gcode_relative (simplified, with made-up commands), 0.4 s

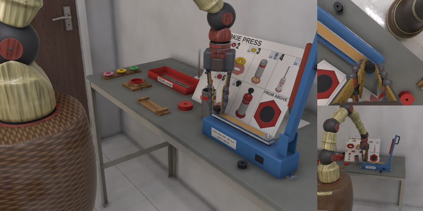R 592 -127 928, 0 0 -100, -70 71 0, 25. Base. Camera -62 -942 1385, 43 81 -40, 87 -49 -3

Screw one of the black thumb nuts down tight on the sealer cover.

G91 G1 X-0.3 Y0.6 Z-0.2 A0.5 B0.2 C-33.5 S39.6
